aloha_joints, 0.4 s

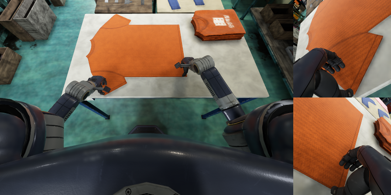R joints 66 36 -87 94 20 -61 27, 516 -235 831, 0 0 -100, 100 0 0, 50, tips 15 14 125, 21 79 125, 4 79 125, -12 80 122, -28 82 109. L joints 104 45 -123 115 18 -55 33, 390 261 829, 0 0 -100, -100 0 0, 50, tips 15 -14 125, 21 -79 125, 4 -79 126, -12 -80 122, -28 -82 109. Torso joints 617. Base. Head 0 69. Camera 88 0 1452, 36 0 -93, 0 -100 0
[1.814, 0.791, -2.140, 2.013, 0.306, -0.957, 0.575, 0.52, 0.015, -0.014, 0.125, 0.021, -0.079, 0.125, 0.004, -0.079, 0.126, -0.012, -0.080, 0.122, -0.028, -0.082, 0.109, 1.158, 0.632, -1.514, 1.643, 0.356, -1.071, 0.469, 0.52, 0.015, 0.014, 0.125, 0.021, 0.079, 0.125, 0.004, 0.079, 0.125, -0.012, 0.080, 0.122, -0.028, 0.082, 0.109, 0.617, 0.000, 0.000, 0.000, 0.000, 1.200]

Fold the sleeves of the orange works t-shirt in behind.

[1.769, 0.824, -2.173, 1.970, 0.274, -0.901, 0.655, 0.52, 0.015, -0.015, 0.125, 0.021, -0.080, 0.125, 0.004, -0.079, 0.125, -0.012, -0.080, 0.122, -0.028, -0.082, 0.109, 1.165, 0.612, -1.531, 1.606, 0.337, -1.027, 0.464, 0.52, 0.015, 0.014, 0.125, 0.021, 0.079, 0.125, 0.004, 0.079, 0.125, -0.012, 0.081, 0.122, -0.027, 0.082, 0.109, 0.617, 0.000, 0.000, 0.000, 0.001, 1.200]
